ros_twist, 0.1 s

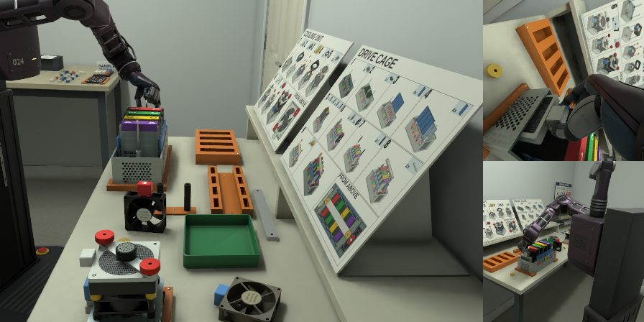R 459 84 129, 17 -45 -88, 94 34 1, 14, tips 12 21 104, 13 57 105, 6 38 53, -9 35 47, -18 35 43. Base. Camera 994 -1005 458, -20 91 -37, 97 24 6

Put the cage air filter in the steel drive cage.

twist: {linear: {x: -0.005, y: -0.001, z: -0.072}, angular: {x: 0.00, y: 0.00, z: 0.00}}
gripper: {position: 0.000}
thumb: {thumb_x: 0.000, thumb_y: 0.000, thumb_z: 0.000}
index: {index_x: 0.000, index_y: 0.000, index_z: 0.000}
middle: {middle_x: 0.000, middle_y: 0.000, middle_z: 0.000}
ring: {ring_x: 0.000, ring_y: 0.000, ring_z: 0.000}
little: {little_x: 0.000, little_y: 0.000, little_z: 0.000}
cmd_vel: {linear: {x: 0.000, y: 0.000}, angular: {z: 0.00}}
